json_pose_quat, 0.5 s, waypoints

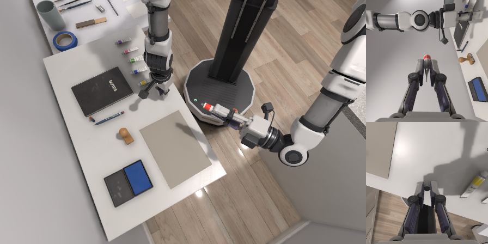R 517 -262 38, 0 0 -100, -32 -95 0, 11. L 627 -50 241, -21 -98 -1, 16 -3 -99, 11. Camera 875 -103 753, -35 -6 -94, -29 96 5
{"right": {"position": [0.517, -0.262, 0.038], "rotation": [0.002, -0.987, 0.161, -0.001], "gripper": 0.011}, "left": {"position": [0.627, -0.050, 0.241], "rotation": [0.019, -0.132, -0.698, 0.704], "gripper": 0.011}}

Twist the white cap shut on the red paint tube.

{"right": {"position": [0.522, -0.256, 0.101], "rotation": [0.172, -0.984, -0.034, -0.045], "gripper": 0.008}, "left": {"position": [0.626, -0.051, 0.241], "gripper": 0.010}}
